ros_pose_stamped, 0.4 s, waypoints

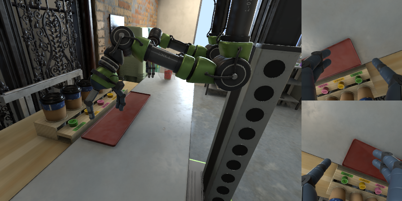R 412 -214 162, 1 1 -100, -49 87 0, 90, tips 0 -54 145, 12 53 147, -12 53 147. L 418 324 163, 1 0 -100, 50 86 0, 89, tips 0 54 145, 12 -53 147, -12 -53 147. Base. Camera 166 746 438, 20 -88 -43, -96 -26 7
right_pose: {position: {x: 0.4120, y: -0.2136, z: 0.1622}, orientation: {x: -0.251, y: 0.968, z: 0.003, w: 0.004}}
right_gripper: {position: 0.0899}
right_thumb: {thumb_x: 0.0000, thumb_y: -0.0542, thumb_z: 0.1453}
right_index: {index_x: 0.0115, index_y: 0.0528, index_z: 0.1465}
right_middle: {middle_x: -0.0115, middle_y: 0.0528, middle_z: 0.1467}
left_pose: {position: {x: 0.4177, y: 0.3240, z: 0.1626}, orientation: {x: 0.261, y: 0.965, z: 0.000, w: 0.005}}
left_gripper: {position: 0.0891}
left_thumb: {thumb_x: 0.0000, thumb_y: 0.0535, thumb_z: 0.1452}
left_index: {index_x: 0.0115, index_y: -0.0528, index_z: 0.1470}
left_middle: {middle_x: -0.0115, middle_y: -0.0526, middle_z: 0.1469}
base: {forward: 0.0000, left: 0.0000, turn_left: 0.000}

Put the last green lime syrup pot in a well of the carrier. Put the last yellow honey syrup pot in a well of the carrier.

right_pose: {position: {x: 0.4084, y: -0.2158, z: 0.1631}, orientation: {x: -0.252, y: 0.968, z: 0.002, w: 0.001}}
right_gripper: {position: 0.0905}
right_thumb: {thumb_x: 0.0000, thumb_y: -0.0546, thumb_z: 0.1451}
right_index: {index_x: 0.0115, index_y: 0.0535, index_z: 0.1463}
right_middle: {middle_x: -0.0115, middle_y: 0.0535, middle_z: 0.1465}
left_pose: {position: {x: 0.4144, y: 0.3252, z: 0.1631}, orientation: {x: 0.263, y: 0.965, z: -0.001, w: 0.003}}
left_gripper: {position: 0.0893}
left_thumb: {thumb_x: 0.0000, thumb_y: 0.0538, thumb_z: 0.1452}
left_index: {index_x: 0.0115, index_y: -0.0525, index_z: 0.1468}
left_middle: {middle_x: -0.0115, middle_y: -0.0526, middle_z: 0.1467}
